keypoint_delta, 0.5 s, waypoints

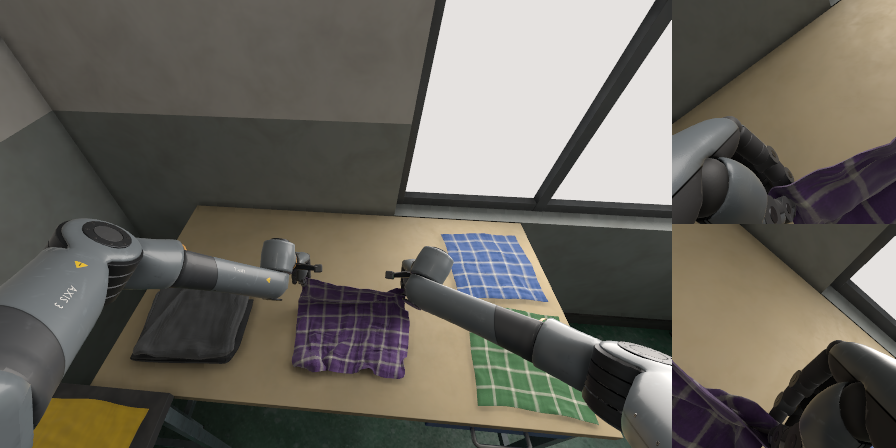R 200 744 463, -1 98 -18, 9 18 98, 0, tips 17 41 122, 24 56 124, 6 58 125, -13 51 121. L -93 745 488, 6 98 -19, -9 -18 -98, 0, tips 15 -46 121, 24 -57 124, 6 -56 123, -13 -51 121. Base. Head 5 45. Camera 1612, 0 72 70, 100 0 0

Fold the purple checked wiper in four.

R500500500500500500500500500t503522490i499485494m500490496r500500500 L500499500500501500500501500t504481491i499515494m500506497r500500500 B500500500 E501500
